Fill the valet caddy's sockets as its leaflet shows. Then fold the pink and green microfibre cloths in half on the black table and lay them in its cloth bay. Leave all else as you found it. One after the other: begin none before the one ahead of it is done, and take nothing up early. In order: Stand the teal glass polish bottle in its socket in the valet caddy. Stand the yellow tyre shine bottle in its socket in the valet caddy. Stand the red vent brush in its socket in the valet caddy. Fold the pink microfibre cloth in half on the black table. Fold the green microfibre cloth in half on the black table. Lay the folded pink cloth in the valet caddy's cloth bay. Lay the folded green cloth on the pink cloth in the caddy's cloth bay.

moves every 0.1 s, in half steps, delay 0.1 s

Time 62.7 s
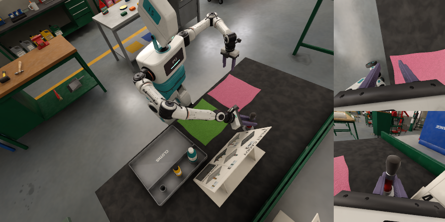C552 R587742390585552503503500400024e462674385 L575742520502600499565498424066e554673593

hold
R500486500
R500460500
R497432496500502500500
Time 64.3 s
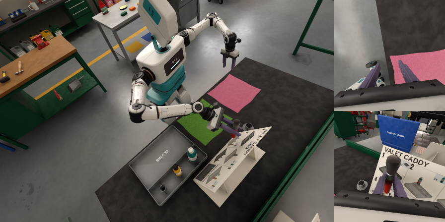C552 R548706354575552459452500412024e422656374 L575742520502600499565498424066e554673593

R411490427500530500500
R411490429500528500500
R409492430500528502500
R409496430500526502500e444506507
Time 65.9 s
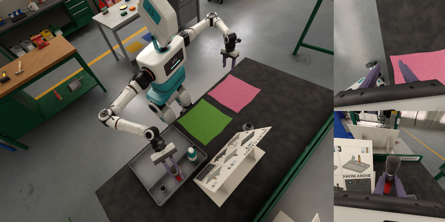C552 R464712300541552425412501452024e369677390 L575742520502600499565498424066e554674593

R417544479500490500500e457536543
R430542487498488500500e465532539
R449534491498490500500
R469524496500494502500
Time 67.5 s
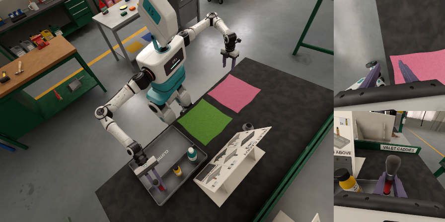C552 R442733296548552429417500444024e361681398 L575742520502600499565498424066e554673593

R500540500
R500532500
R502516500
R500504500
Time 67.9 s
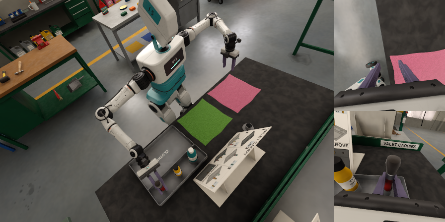C552 R443741297548552430417500444024e363680396 L575742520502600499565498424066e554673593

hold
hold
R500502500500500500529 L500500500500500500491
hold
hold
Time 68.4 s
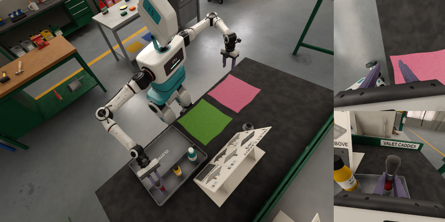C552 R443742297548552429417500444024e363680396 L575742520502600499565498424063e554673593

hold
R500500500 L500500500500500500491
hold
L500500500500500500496
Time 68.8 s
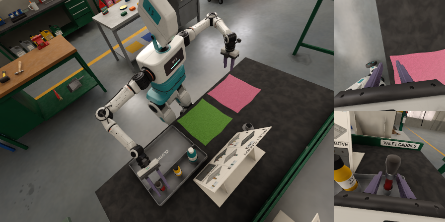C552 R443742297548552429417500444053e363680396 L575742520502600499565498424048e554673593

hold
R494490509
R482474526
R470456544
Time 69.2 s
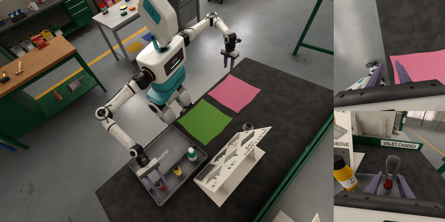C552 R441739299548552429417500444053e360680399 L575742520502600499565498424044e554673593

R460442558
R473438572504504501500e452502570
R500444584509508504500e471510550
R531458586514514508500e491510516
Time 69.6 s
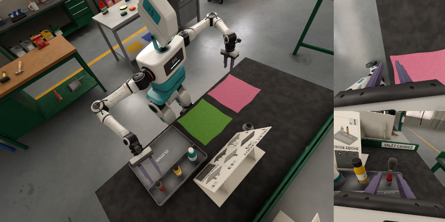C552 R436727315545555430416500446053e351681413 L575742520502600499565498424044e554673593

R554472581516518509500e514502475
R568482577518520509500e537492440 L502500498
R573486576520520508500e558484418
R574490578520522508500
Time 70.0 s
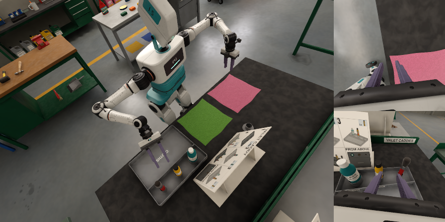C552 R449722333531567432409501459053e357680402 L575742520502600499565498424044e554673593

R572492580520522508500
R571494582522522508500
R569496583522522506500 L500500498
R567498585521522504500
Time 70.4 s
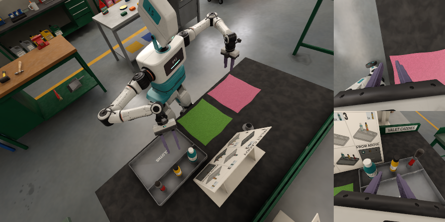C552 R465720351516578440403501476053e380672382 L575742520502600499565498424044e554673593

R565500587521522504500e627454449
R564500590521522504500
R564500590521524502500 L500500500
R562506592522524500500
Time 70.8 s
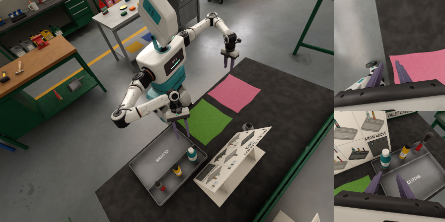C552 R478720368505586449400500491053e401664375 L575742520502600499565498424044e554673593

R561508594522524500500 L500498498
R557508597522524500500
R557510599522524498500e594486513
R556512599522524496500
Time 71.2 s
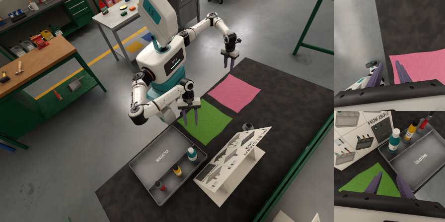C552 R493722392496594466401500513053e432659374 L575742519502600499565498424044e554673593

R554512600519524494500 L502500500
R552514600519524494500 L502500498
R552516600521524492500 L500500498502500500500
R550518602521524492500
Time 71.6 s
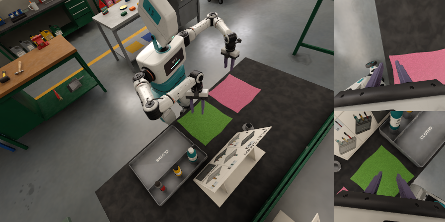C552 R503725412494598479404500529053e446660378 L575742519502600499565498424044e554673592

R546520603519524492500
R544522604517526491500
R544522604518526488500 L500500498
R544522604518524488500e549514533
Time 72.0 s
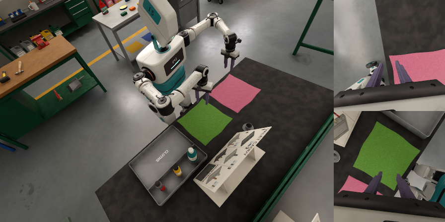C552 R515730438499600495413501549053e463665387 L575742519502600500565499424044e555673592

R540526602516524489500
R538526603514524489500 L502500500
R536528603514524487500
R534526595514524487500
